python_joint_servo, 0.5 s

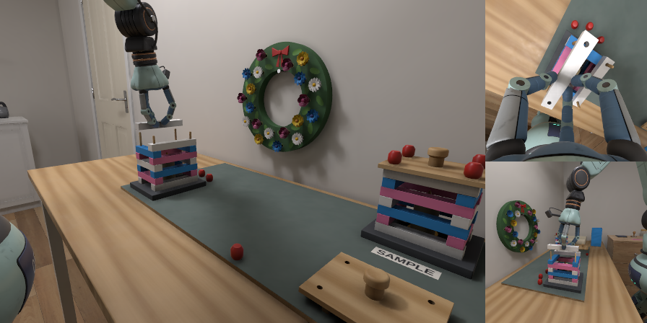R joints -25 9 117 -8 35 119, 399 185 199, 17 6 -98, 4 -100 -6, 20, tips 0 -24 147, 13 10 144, -11 9 145. Torso joints 268. Base. Camera 53 -525 283, 67 70 -25, 73 -69 1
arm.servo_j([-0.442, 0.164, 2.049, -0.135, 0.618, 2.070])
arm.gripper.move(0.020)
arm.move_thumb(0.000, -0.024, 0.147)
arm.move_index(0.013, 0.010, 0.144)
arm.move_middle(-0.011, 0.009, 0.145)
torso.move(0.268)
base.move(0.000, 0.000, 0.000)

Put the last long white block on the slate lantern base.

arm.servo_j([-0.458, 0.221, 2.075, -0.162, 0.537, 2.114])
arm.gripper.move(0.005)
arm.move_thumb(0.000, -0.016, 0.144)
arm.move_index(0.014, 0.005, 0.144)
arm.move_middle(-0.013, 0.004, 0.144)
